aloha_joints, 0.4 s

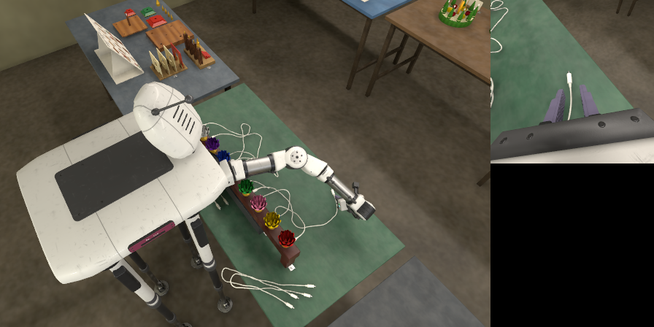R joints 15 94 124 61 -84 -98 36, 783 -268 856, 25 65 -71, 93 -36 0, 29. Torso joints 682. Base. Camera -5 -652 2248, 32 47 -82, 82 -58 -2
[0.255, 1.642, 2.164, 1.073, -1.458, -1.712, 0.636, 0.26, 0.682, 0.000, 0.000, 0.000]

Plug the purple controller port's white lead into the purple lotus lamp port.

[0.243, 1.642, 2.165, 1.087, -1.455, -1.707, 0.632, 0.26, 0.682, 0.000, 0.000, 0.000]
